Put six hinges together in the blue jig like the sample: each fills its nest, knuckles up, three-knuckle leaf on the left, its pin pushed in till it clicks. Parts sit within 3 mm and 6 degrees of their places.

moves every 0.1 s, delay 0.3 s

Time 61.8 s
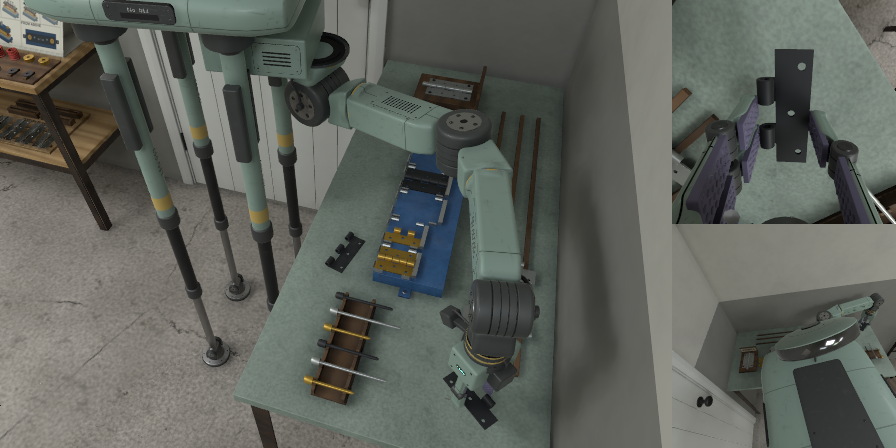C549 R551696338506600502416506446041e554644426

R518500553501493501500
R518500553501493501500
R519500554501492500500
R519500553501492500500
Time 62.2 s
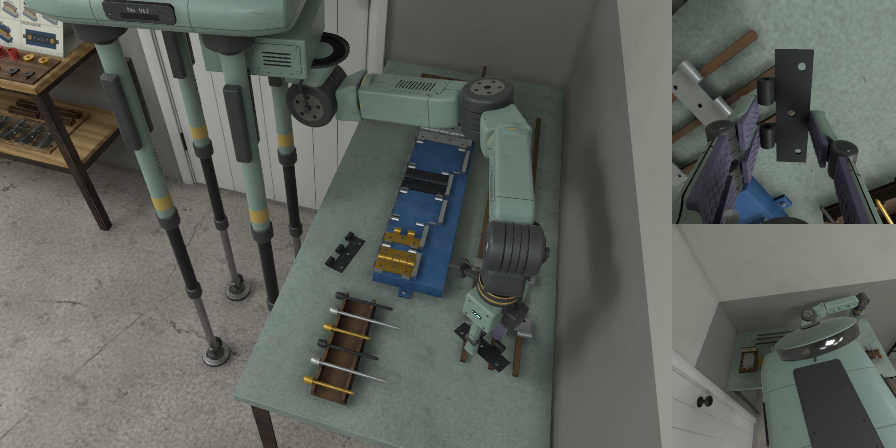C549 R559693360506600503423506437041e567641447

R519500553501493501500
R519500555500493501500e506503554
R518500553500492501500e503505552
R518500553501492500500
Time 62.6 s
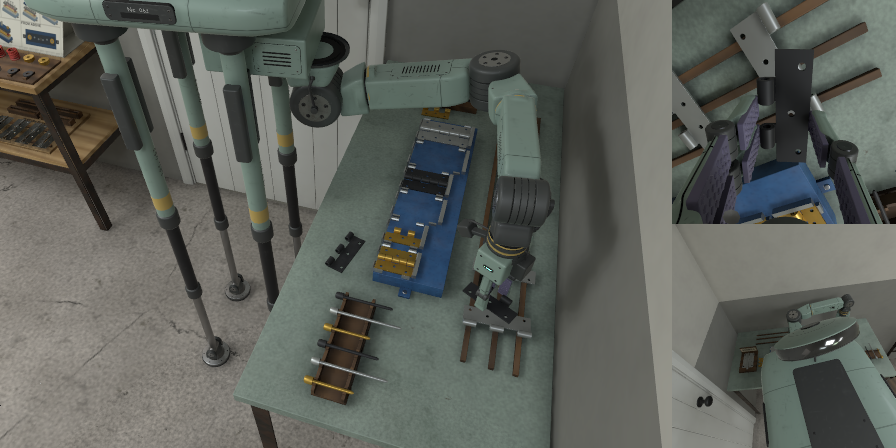C549 R567693382505600504430507429041e574640469

R519500554501492500500
R518500553501493500500
R519500553501493501500
R518500553500492501500
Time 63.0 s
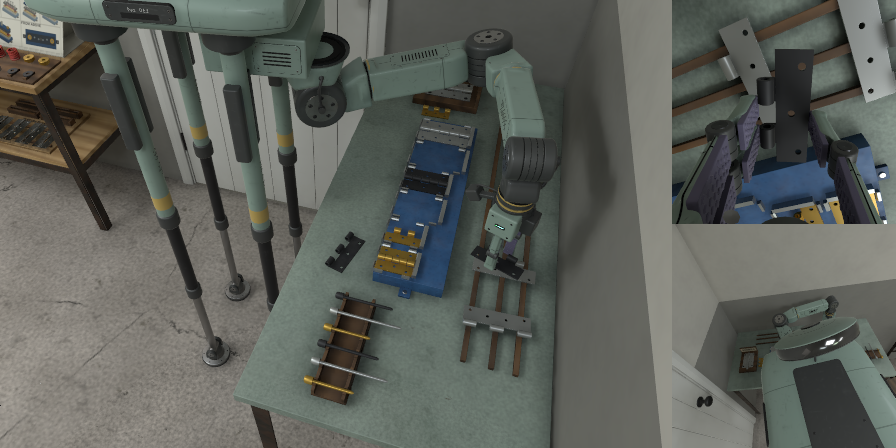C549 R575693405504600504438506421041e576641492

R518500552500492500500
R519500553501492500500
R519500553501493500500e476488542
R518500554501493500500e473486541
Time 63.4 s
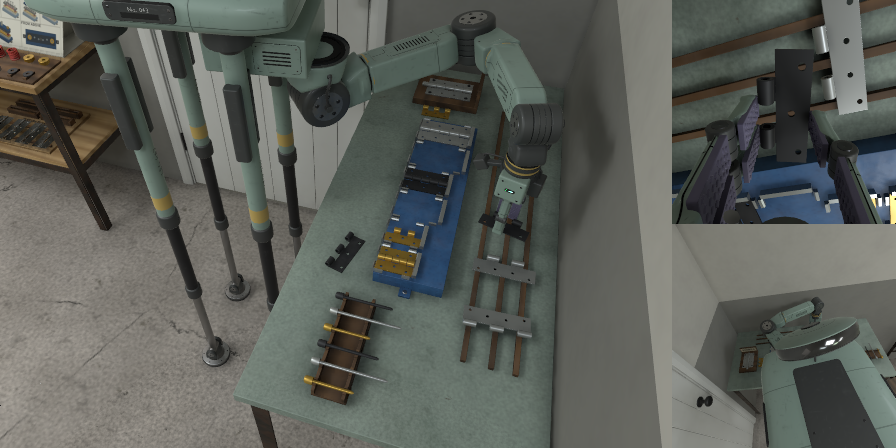C549 R583693427503600505447506415041e571642514

R517499551500493500500e475494536
R515499541500494500500
R511500529501496500500
R505500515501498500500
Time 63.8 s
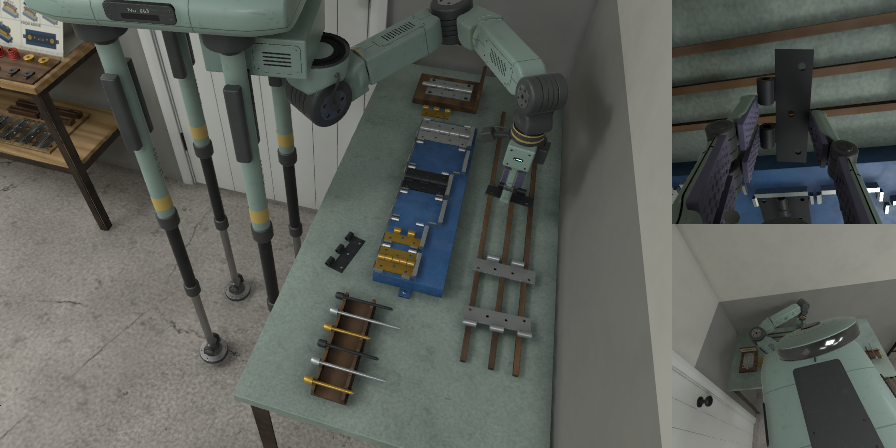C549 R591693452503600506458506410041e559640536

hold
hold
hold
B498498500
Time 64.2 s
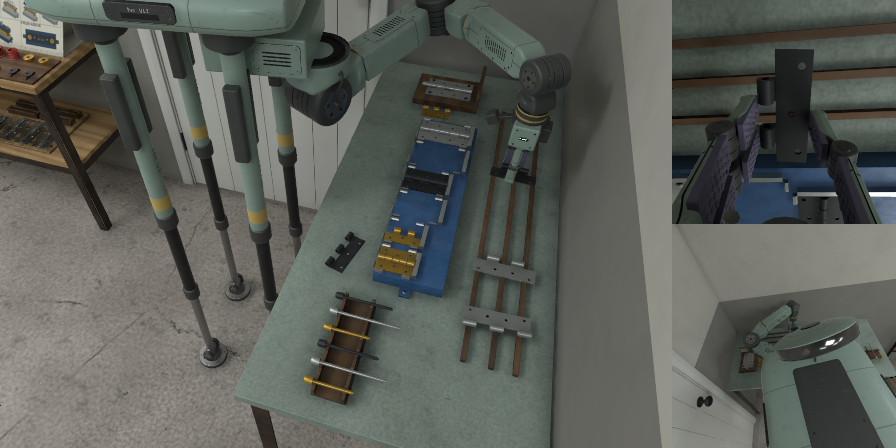C549 R595693463502600506463506407041e556640541

B491494500
B481487500
B470480500
R499498499500500499500 B462473499
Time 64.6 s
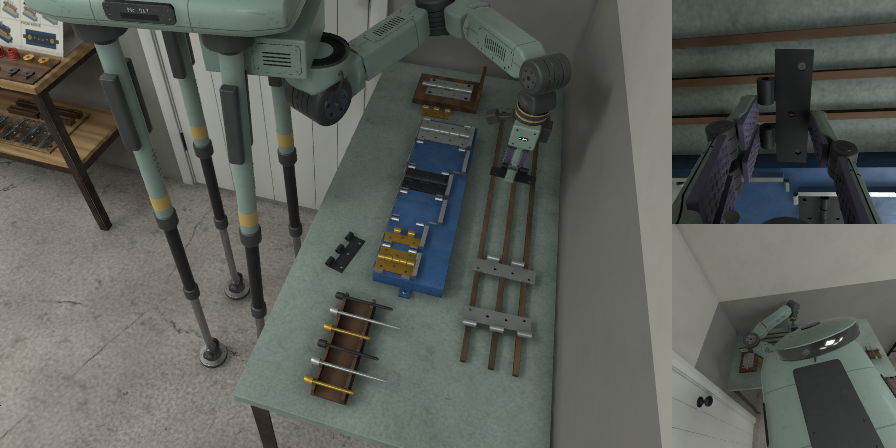C549 R595693463502600506463506407041e556640541

B455468499
B451465499
B447463500
R499499500 B445462500
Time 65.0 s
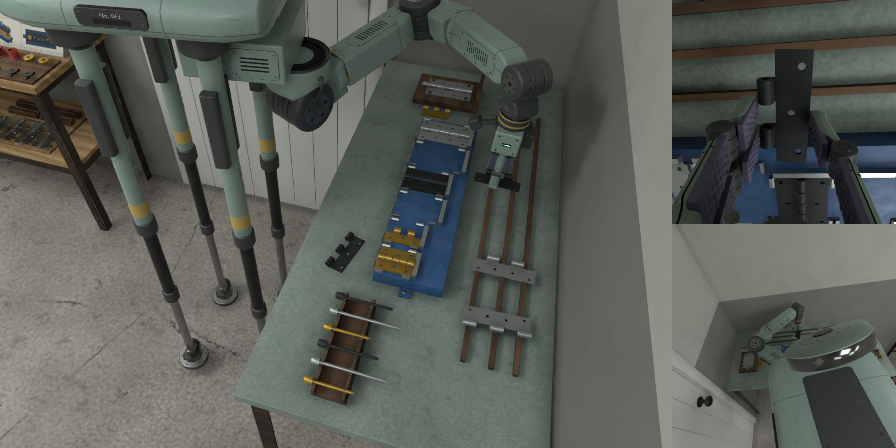C549 R583694457502600506463506407041e543640535

B445462500
B449464499
B453467499
B460472499
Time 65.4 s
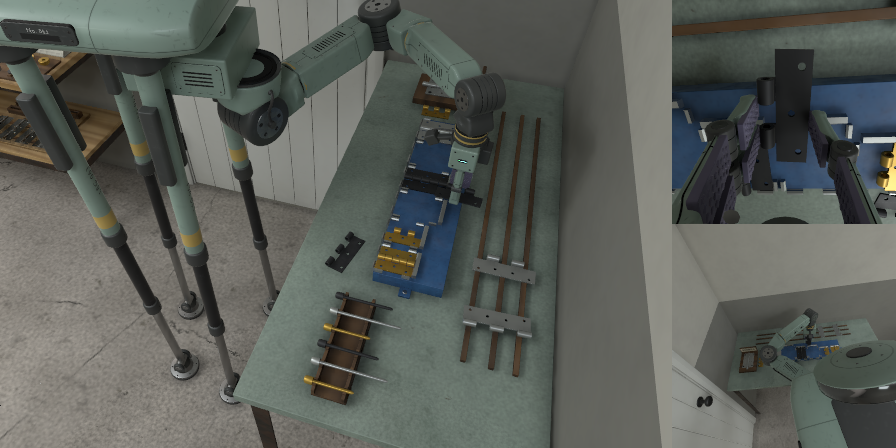C549 R555693443503600506462506408041e513640520

B468478500
B478484500
B488492500
hold
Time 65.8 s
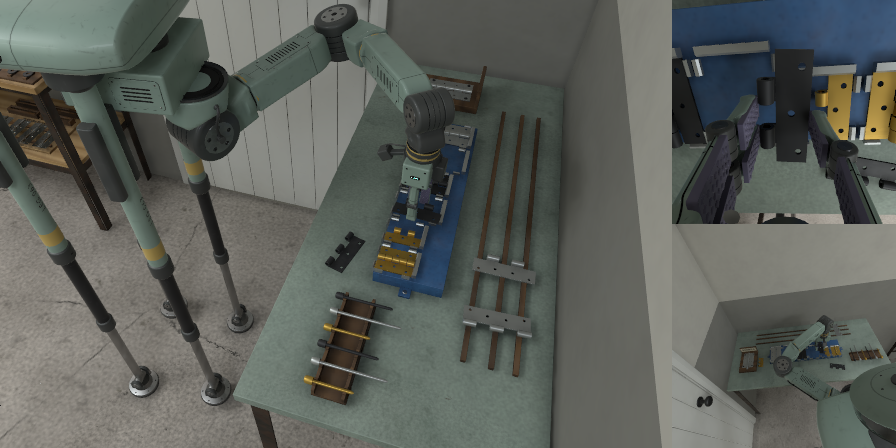C549 R536693433503600506462506408041e497640512

hold
hold
hold
hold
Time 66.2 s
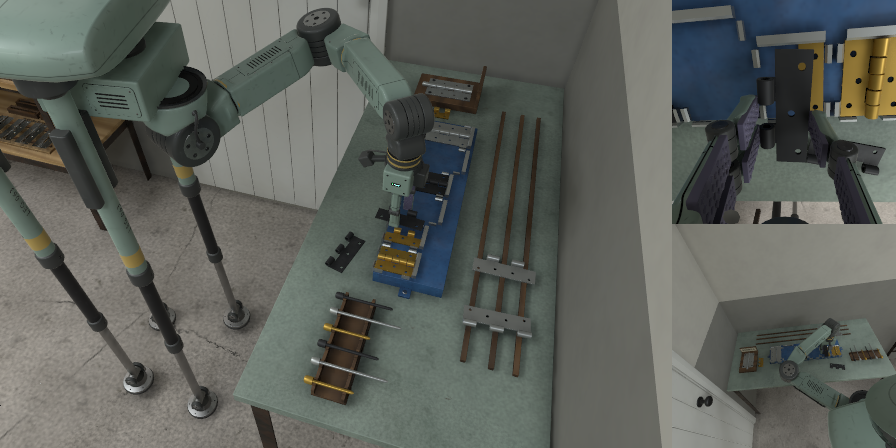C549 R529693430503600506462506408041e490640509

hold
R506500507500499500500
R513500516500498500500
R520503525500496500500
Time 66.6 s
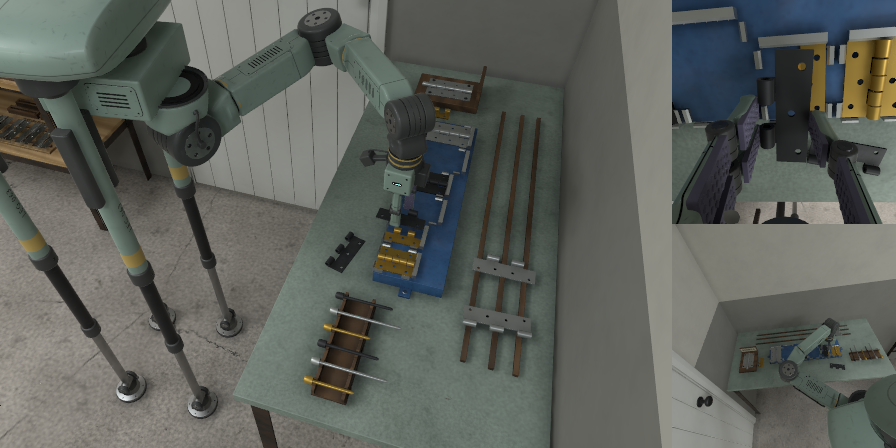C549 R529693430503600506462506408041e490640509

R523507529500495500500
R518513523500496500500
R509516512500497500500
R503511504
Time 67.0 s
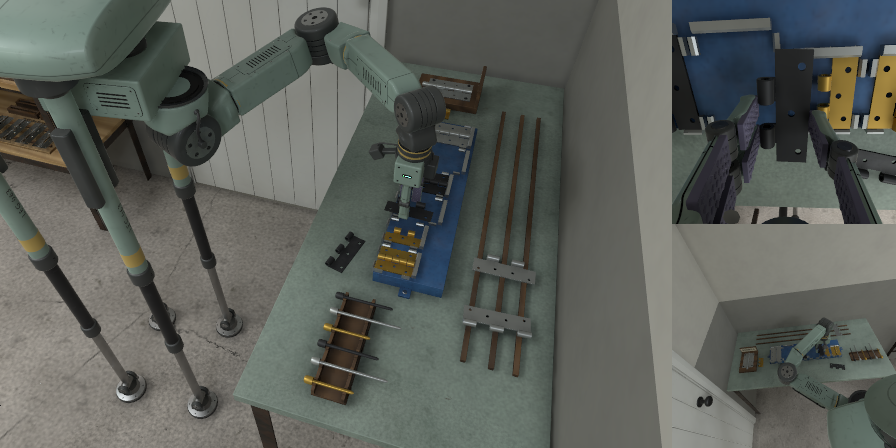C549 R535694438502600506466506406041e488641511

hold
hold
hold
R500503500
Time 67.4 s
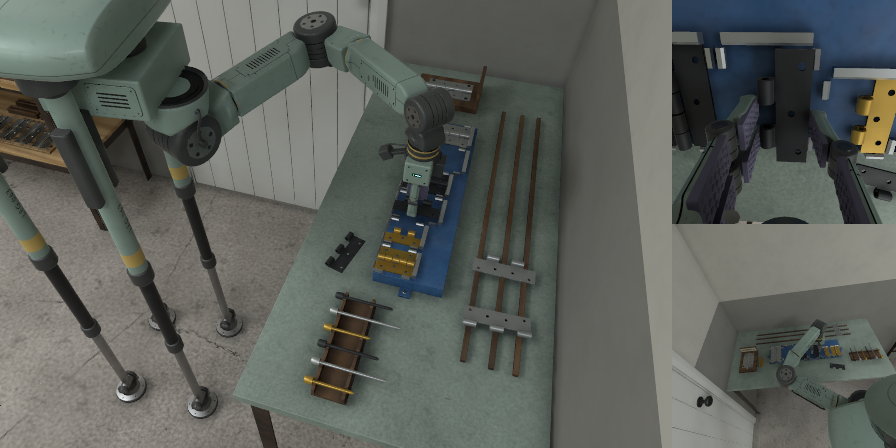C549 R539699443502600506470506405041e487644514

R501506500
R501508500
R500507500
R500505500500500499500
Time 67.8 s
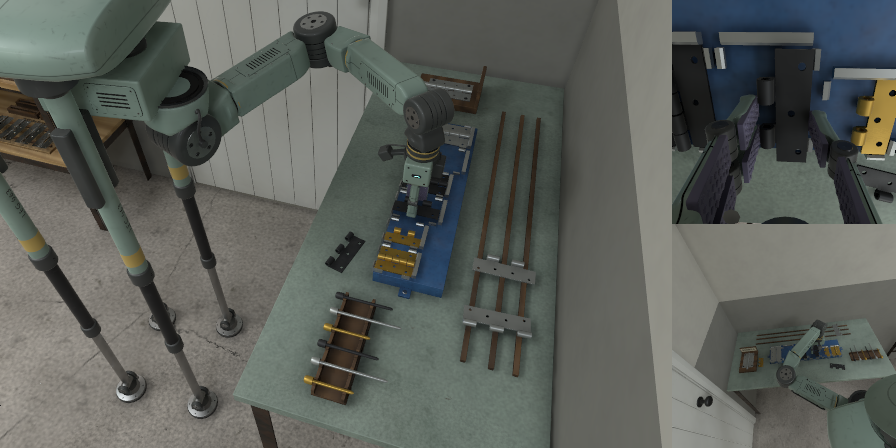C549 R539700443502600506470506405041e487645514

R500504500
hold
R500501500500500500510
R500500500500500500506
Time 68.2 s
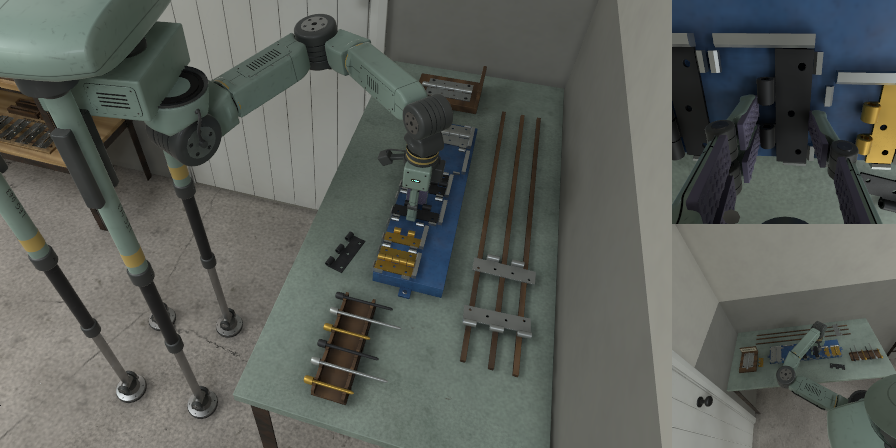C549 R539703443502600506470506405041e487646514

hold
hold
hold
hold
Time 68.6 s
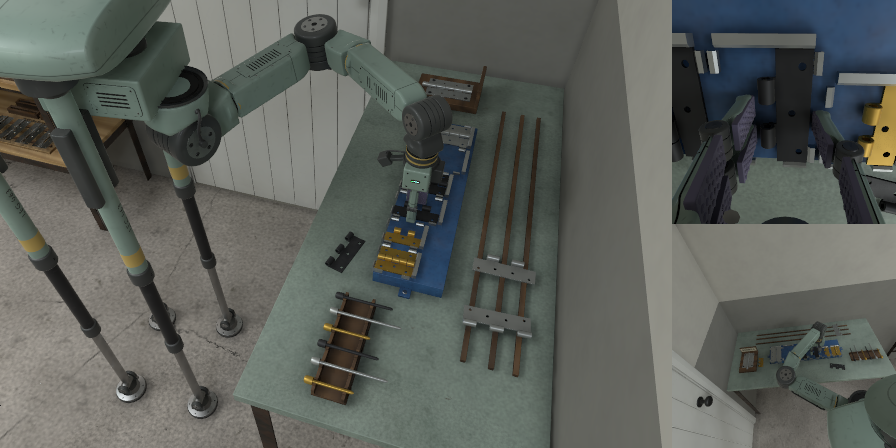C549 R539703443502600506470506405047e487646514

R500492500
R498485499500498500507
R486482491500485500500
R472485483500471500500
R463491477500462500500
R458496475500459500500
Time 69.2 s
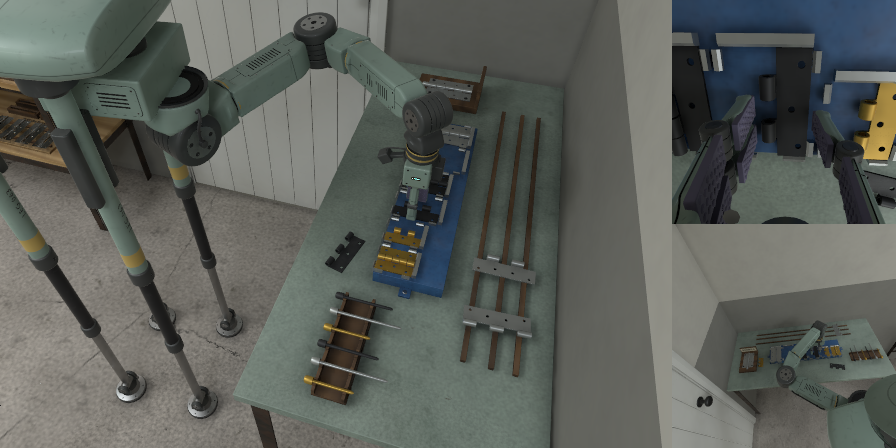C549 R538699442502600506473506404050e487643513

R457499474500459501500
R457500473500459501500
R457503473500458501500
R458507474499459501500
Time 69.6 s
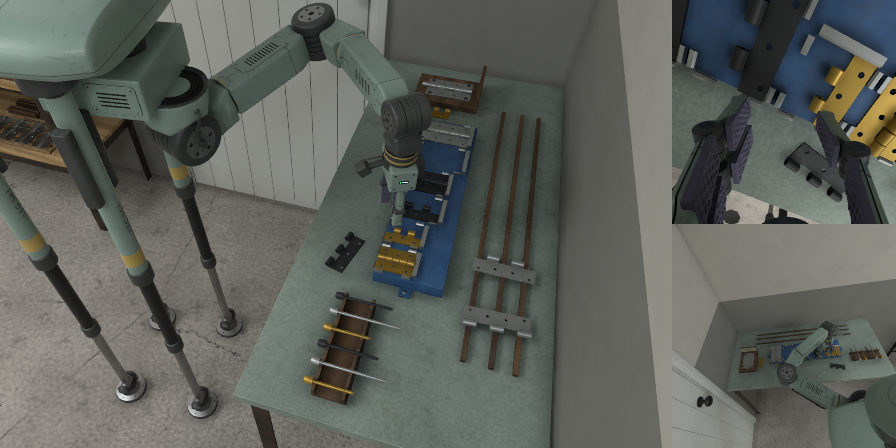C549 R522696433500600506527506404054e487637511

R470511482499468501500
R481513488499477501500
R492510495500488501500
R497504498
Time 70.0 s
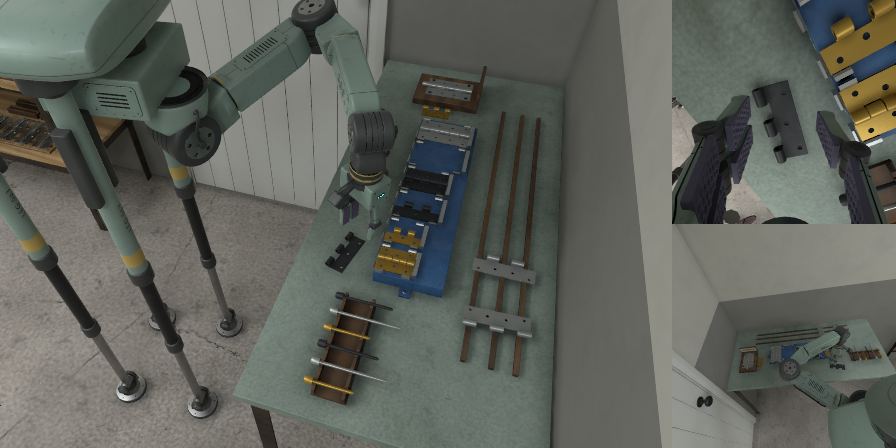C549 R507697423496600505572506430054e488632508

hold
hold
R500510500499500500500
R500519499
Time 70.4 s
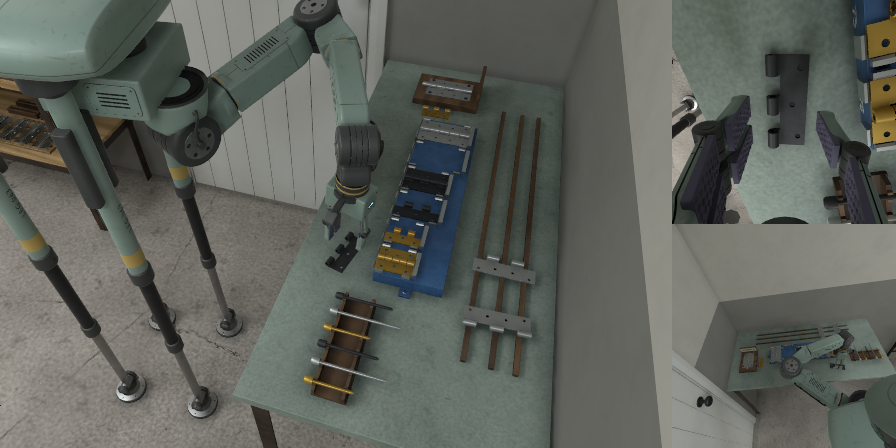C549 R502701420494600504585507447054e489631506

R500522499
R500519500
R499513500
R500508500500501499480
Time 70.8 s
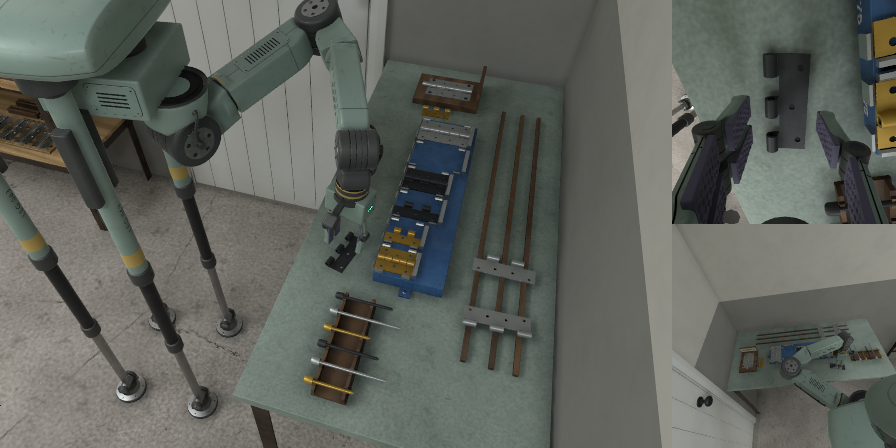C549 R502706420494600503585507447054e490634506

R500503500
R500502500500500500500
hold
hold
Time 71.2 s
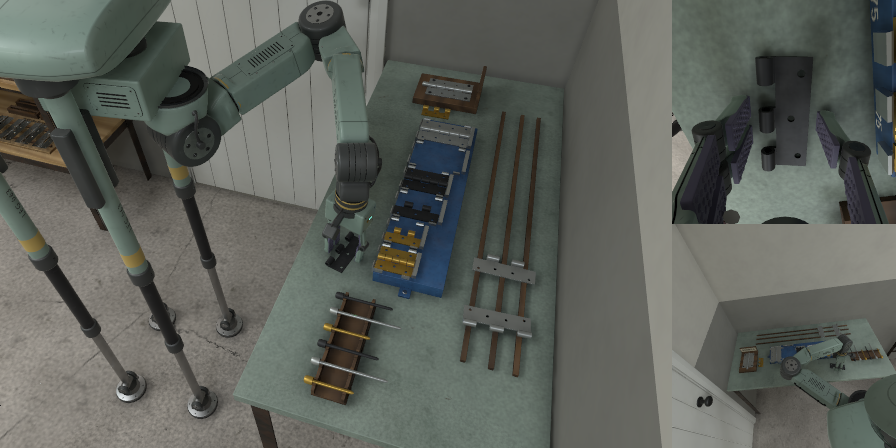C549 R502711420495600503585506447052e491636506

R500495500
R500488500500500500490
R500482500
R501478502500497500500
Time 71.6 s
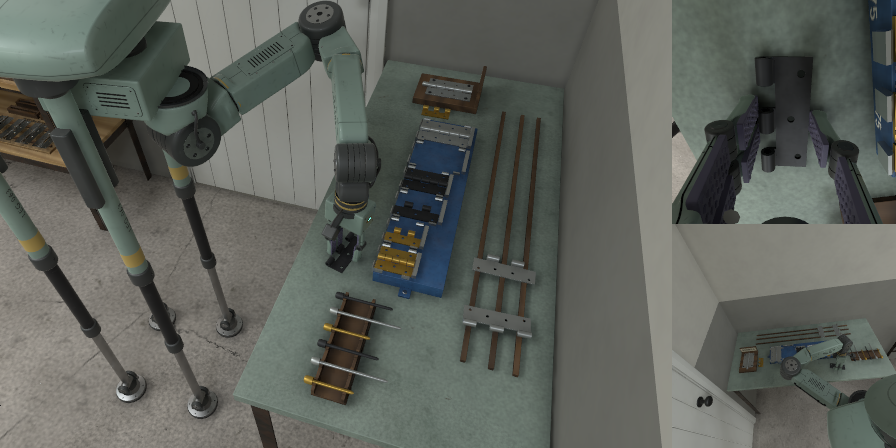C549 R502711420495600503584506447041e491635506

R509474507500483500500
R519473513500468500500e489496511
R529480521500458500500e488502515
R536490526500455500500
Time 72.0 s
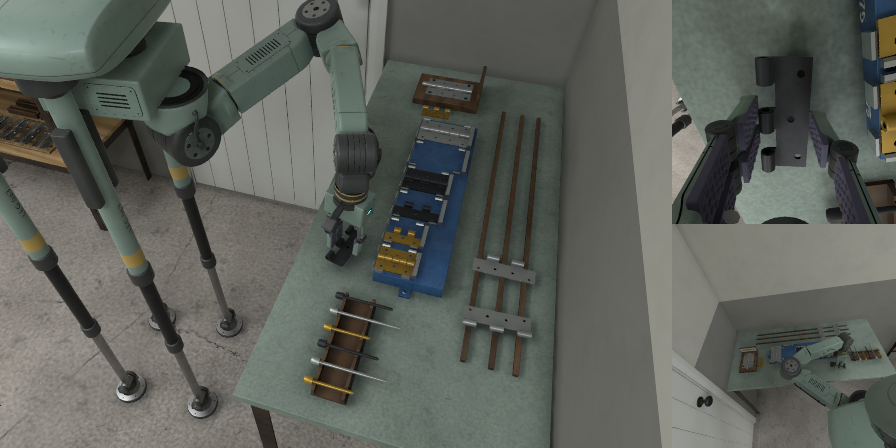C549 R502703420495600503587506450041e488631507

R540496529500453500500
R540499529500454500500
R540500529500454499500e493506509
R541500529501454499500e497510507
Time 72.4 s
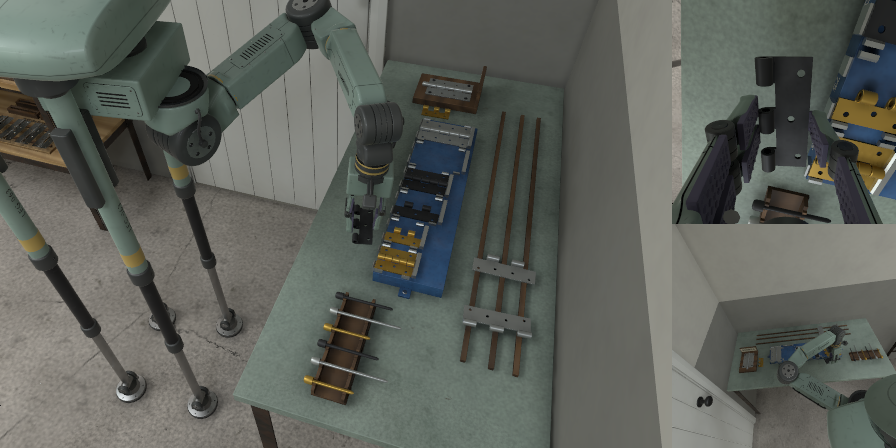C549 R515696429494600499599506509041e482630513

R540501529501454499500e498505504
R539503528501455500500e498498501
R529507521500464499500
R518510512500476499500
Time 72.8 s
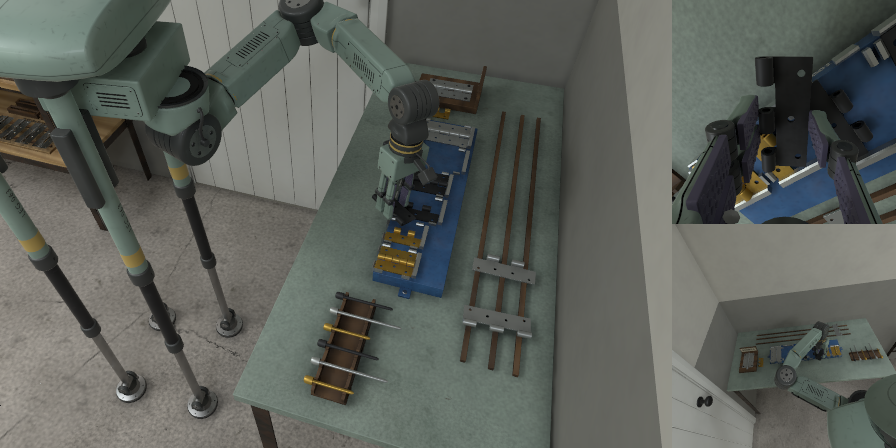C549 R530696440495600496577507563041e480632516

R508507505501488499500
hold
R500499500
R500499500500500500500
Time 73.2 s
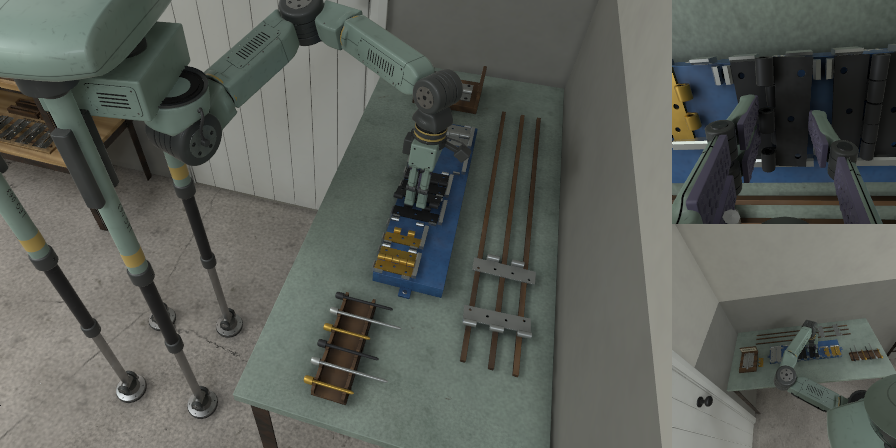C549 R543698449498600494535506594041e480632516

R500500500
R500501500
R500503499
R500504499
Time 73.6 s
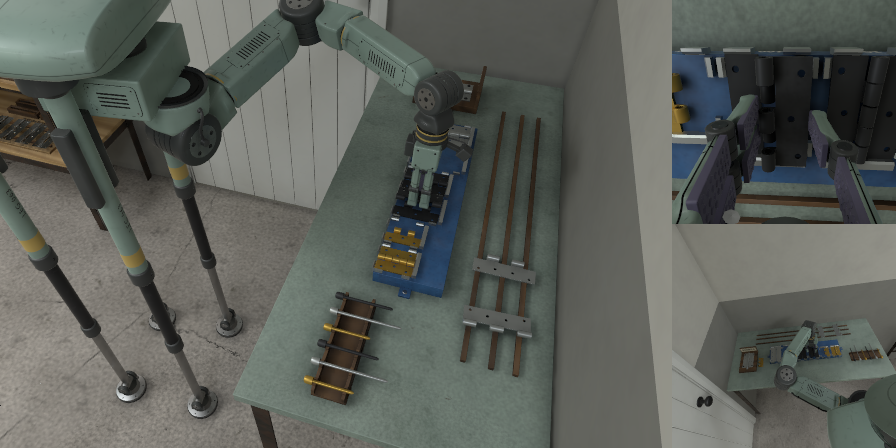C549 R543699449498600495531506595041e480632516

R500505499
R500505500
R500506500
R500505500
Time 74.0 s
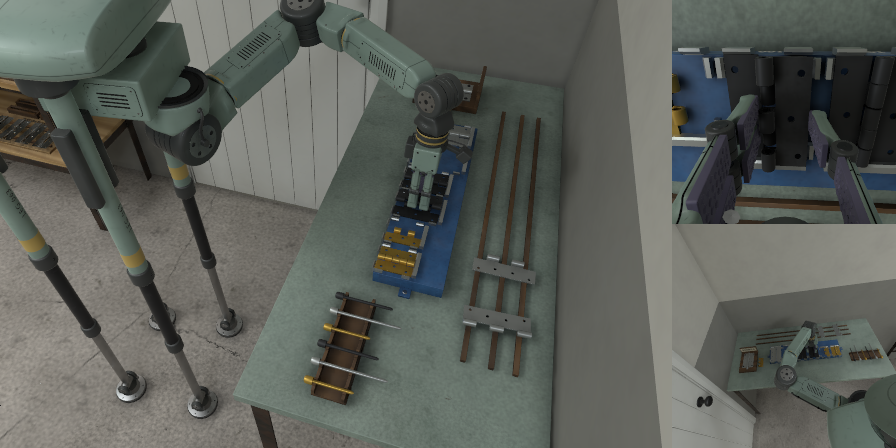C549 R543701449498600495531506595041e481632516

R500504500
hold
R500501500500500500510
R500500500500500500506
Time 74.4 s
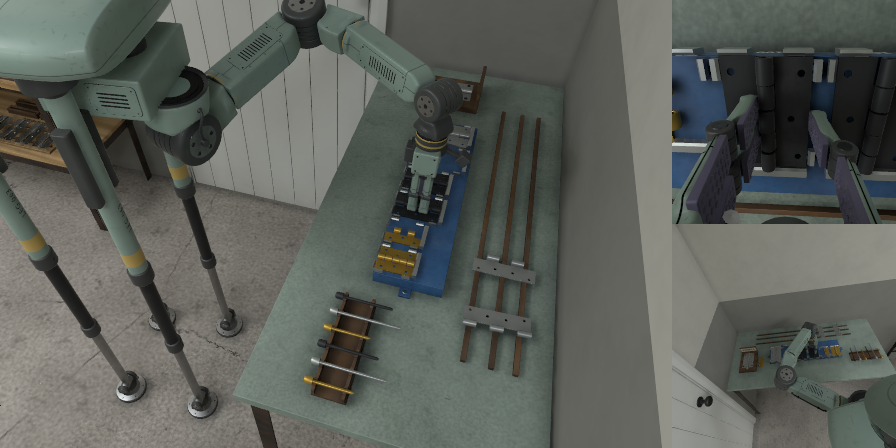C549 R544703449498600495531506595041e481634516

hold
hold
hold
hold
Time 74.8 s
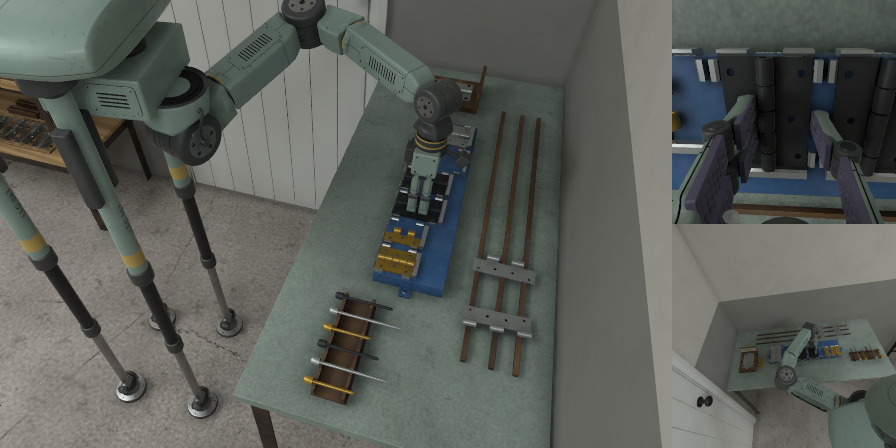C549 R543703449498600495531506595047e481634516

R500492500
R500485504500498500538
R505482522500488500500
R510484543501477500500
R514490559501471500500
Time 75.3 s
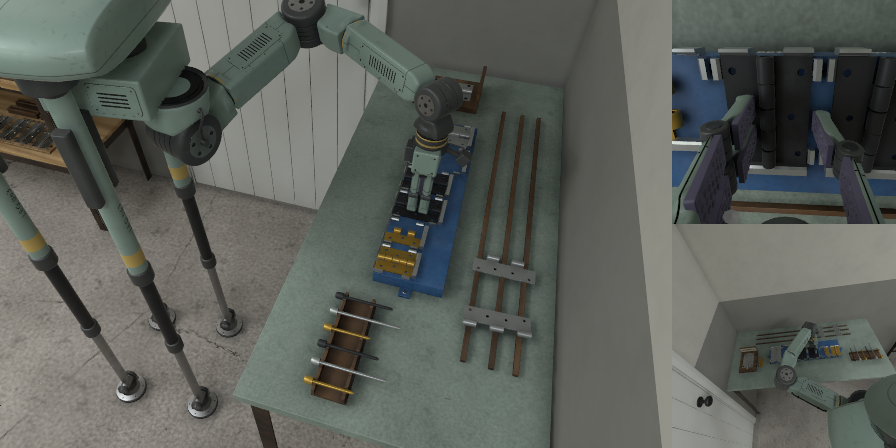C549 R544700450498600495530506595047e480632516

R515496564501469500500
R516500565501468500500
R516501566502468500500
R515500566502469500500
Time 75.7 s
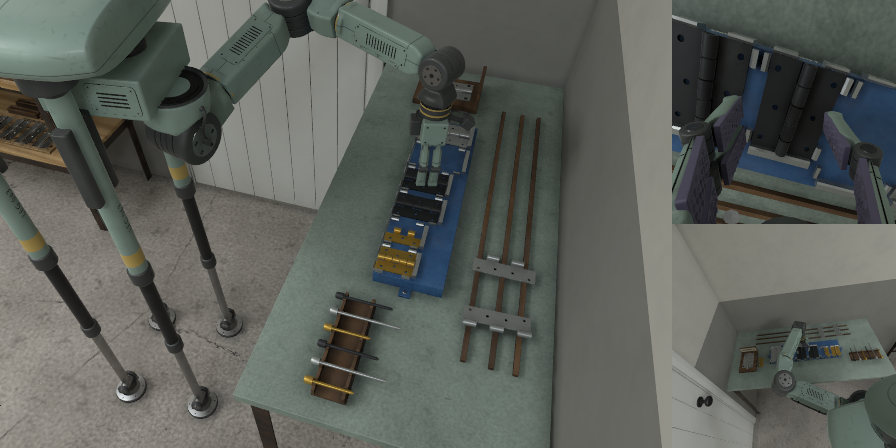C549 R548696468500600495498505600070e474629520

R515500566502468500500
R515500565502468500500
R516500566502468501500
R516501566501469501500
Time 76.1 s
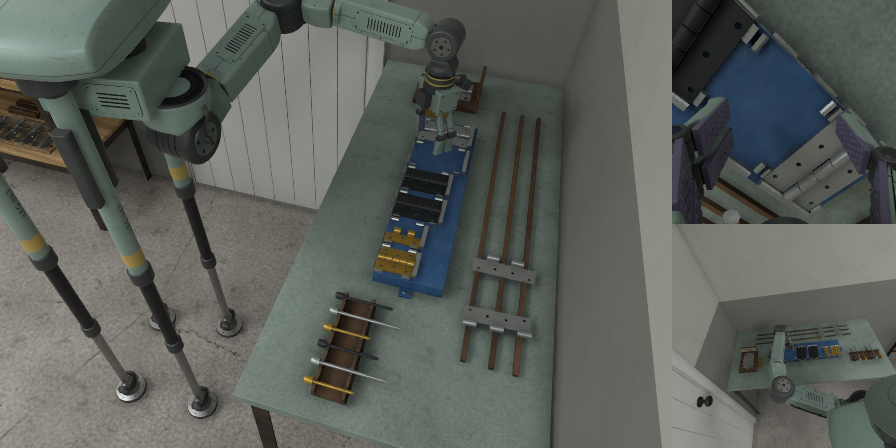C549 R555696496501600497453503588085e468629524

R516502563501469500500
R514509560502469500500
R512515551502473501500
R508516530501483501500
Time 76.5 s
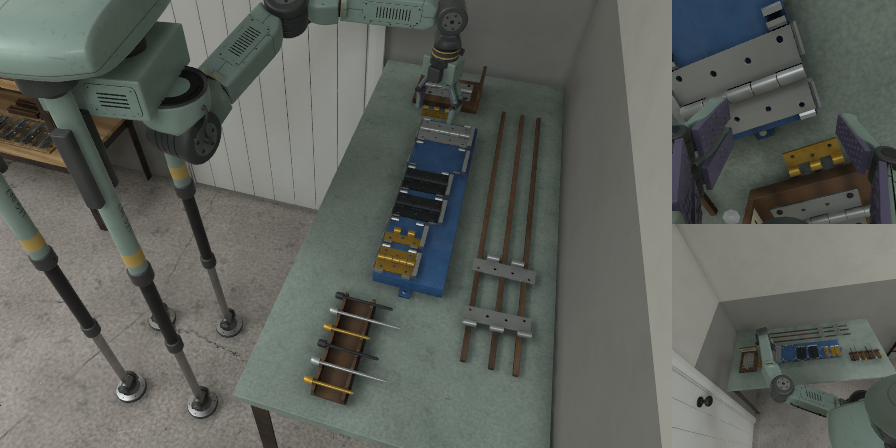C549 R562696527501600498415501552085e472633524

R504511509
R502505500
R500502499
hold
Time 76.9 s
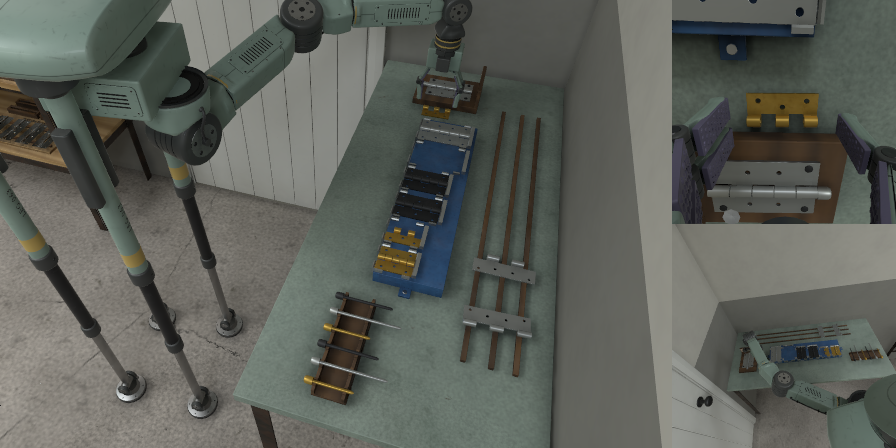C549 R566701542499600499404500527085e478640521

hold
hold
hold
R501500500
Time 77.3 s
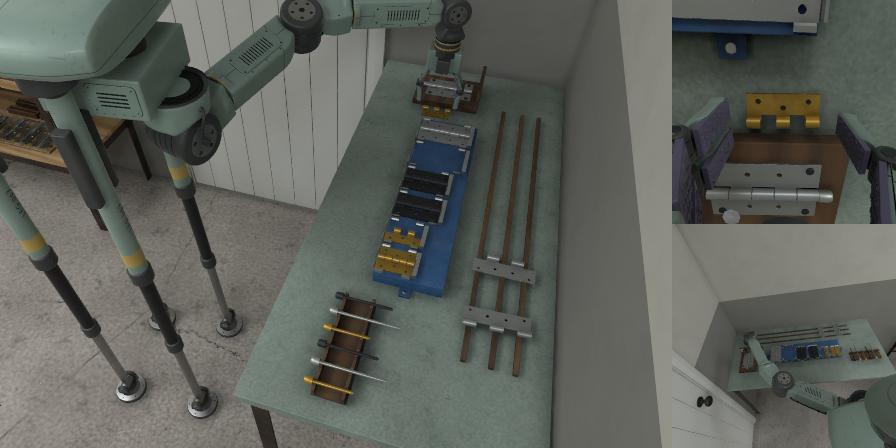C549 R566702542500600500404500528085e478640521

hold
R501501499
hold
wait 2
R500510500
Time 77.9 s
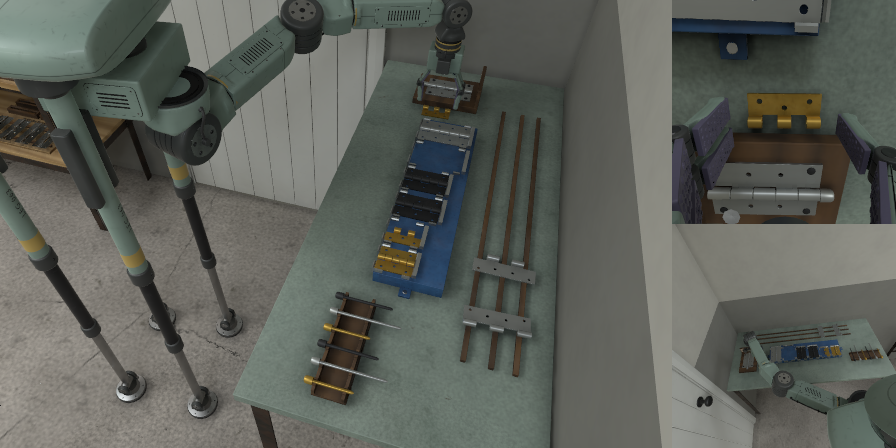C549 R566702541500600500404500528085e478640521

R500519500500501500500
R500522501
R500519500
R500514500
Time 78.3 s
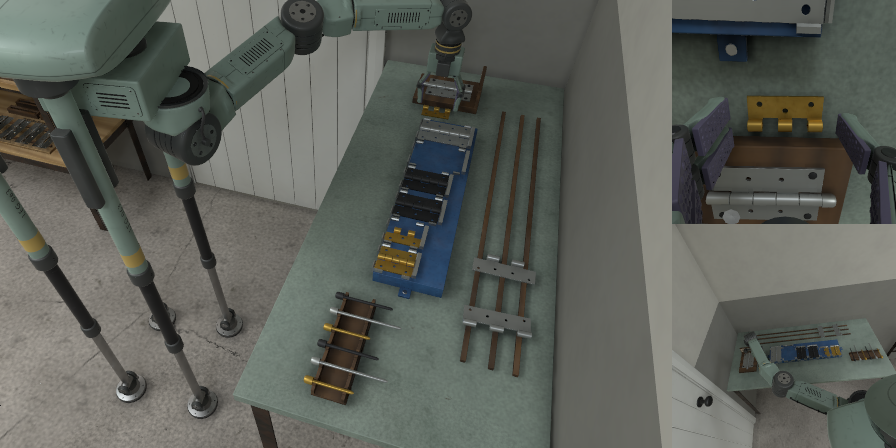C549 R566705541500600500404500528085e478640521

R500508500500500499483
R500504500
hold
R500501500
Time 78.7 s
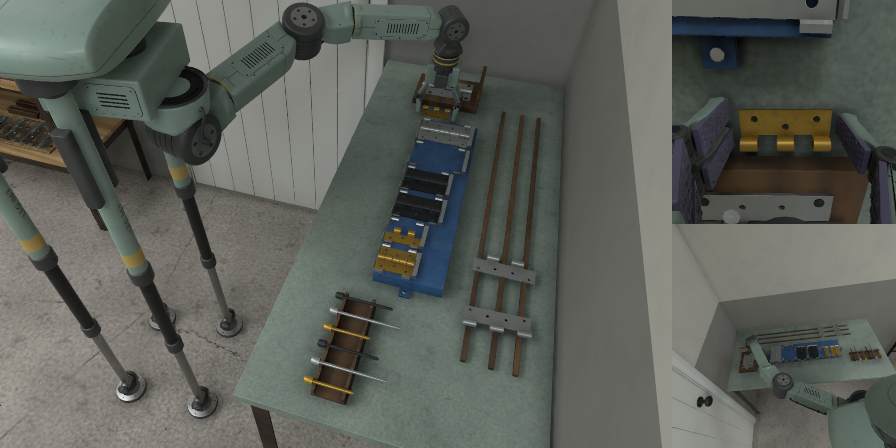C549 R566712541500600500404500529085e478644522

R501502500500500500500
hold
hold
R501502500500500500492
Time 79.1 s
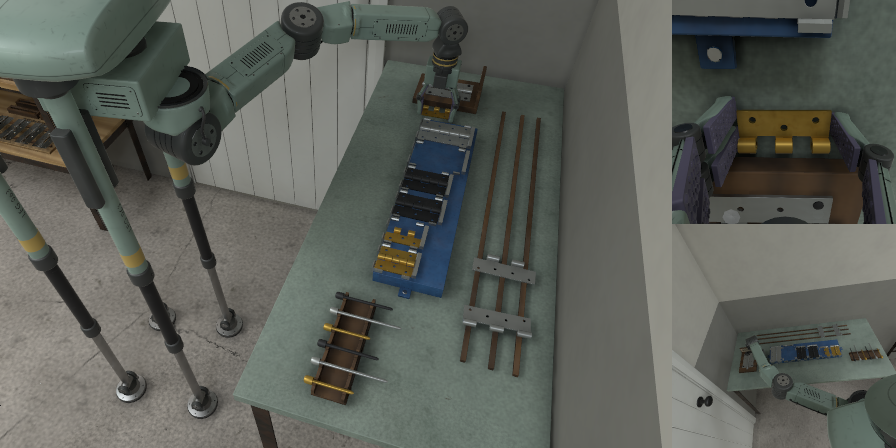C549 R566712541500600500404500529075e478644522

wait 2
R499501498
R497500496
R496500495
R496500495
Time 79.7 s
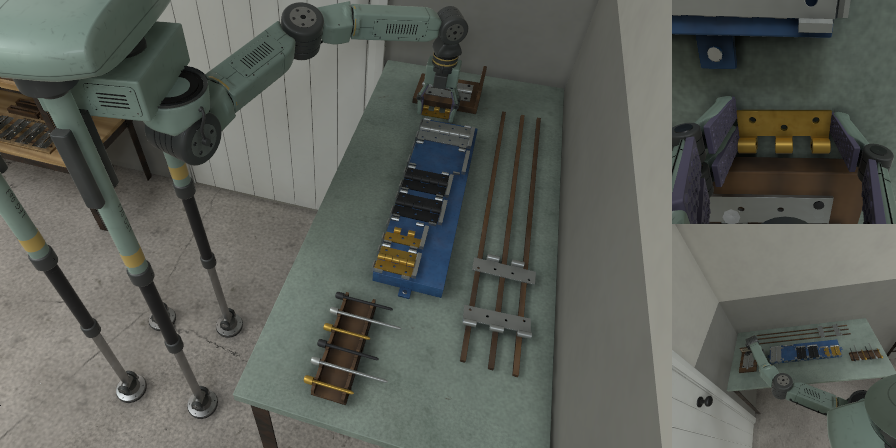C549 R566712541500600500404500529075e478644522

R497500496
R498500498500500500510
hold
R500500500
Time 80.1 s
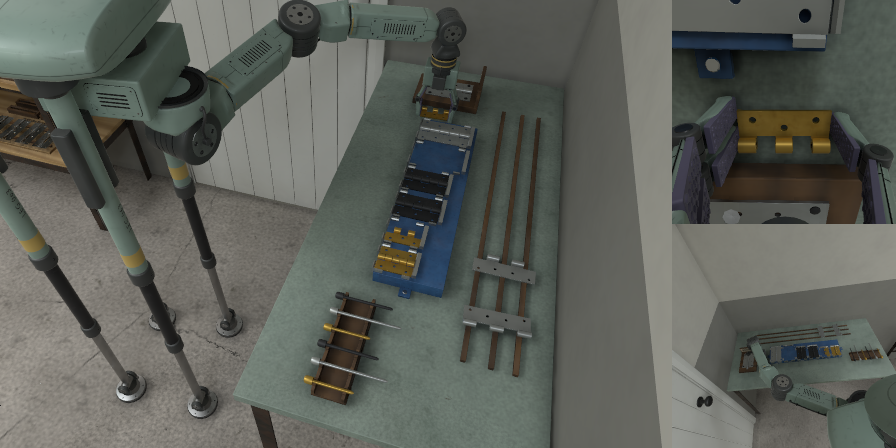C549 R564712539500600500404500529075e475643524

hold
hold
hold
R500491500
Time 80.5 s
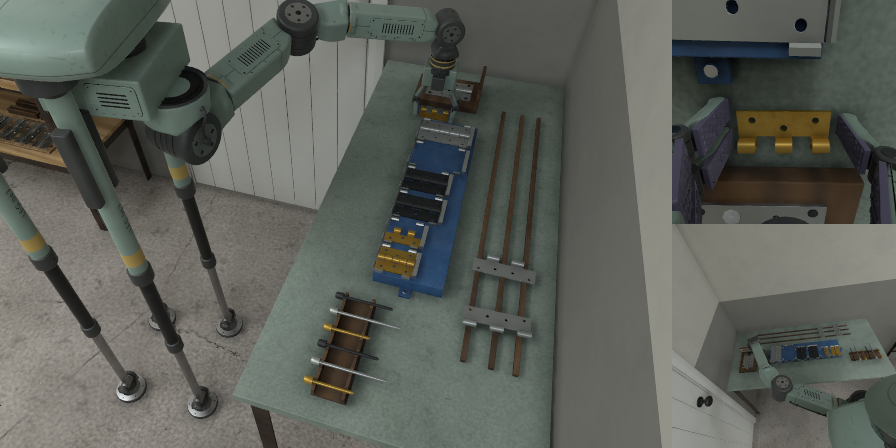C549 R564712539500600500404500529085e475643524

R500481500500500500460
R500474500
R500472500500497500500
R500479500500485500500
R500487500500472499500
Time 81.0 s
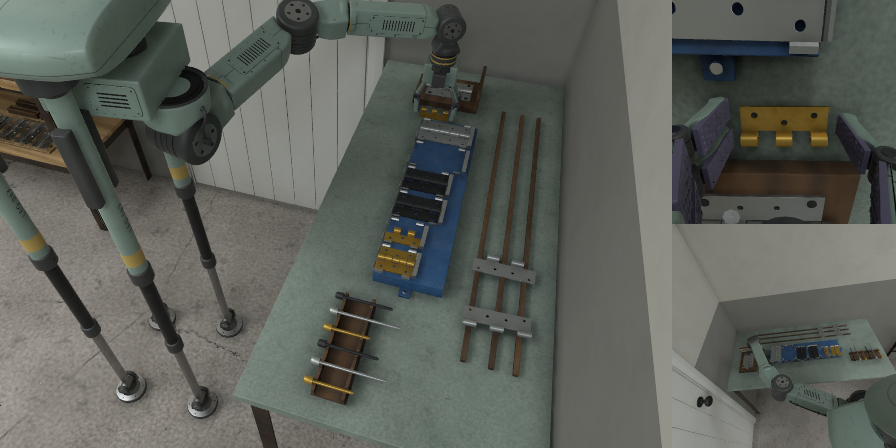C549 R564707539500600500404500529084e475640523

R500491500500464498500
R500491500500461498500
R501492501500459498500
R501495502500460499500
